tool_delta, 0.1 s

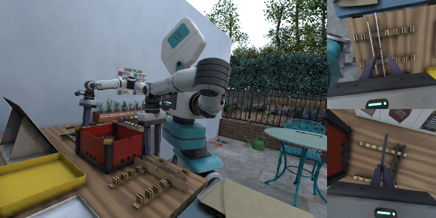R -492 289 1024, -7 99 -12, -82 1 57, 10. L -25 279 652, 8 99 -7, -65 0 -76, 45. Base. Camera 387, 1 14 99, 100 -7 0

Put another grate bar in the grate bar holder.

R495520534498500510490 L500500500 B500500500
